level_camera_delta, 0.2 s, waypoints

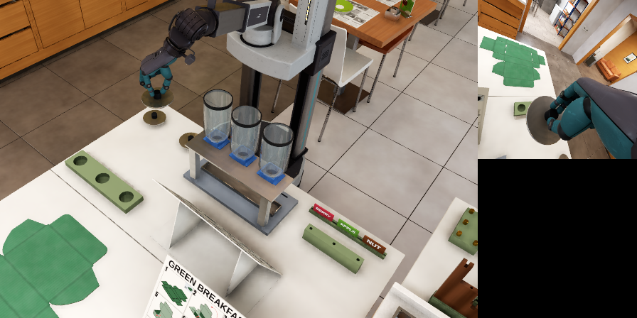R -198 838 1050, 1 100 -1, -98 0 -20, 15, tips 16 31 122, 24 62 123, 6 61 123, -8 29 65, -17 31 56. Base. Camera 2067, 4 73 68, 100 -6 0

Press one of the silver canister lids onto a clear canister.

R501500500500500500485t502514495i499492498m500493497r500500499l500500501 B474529500
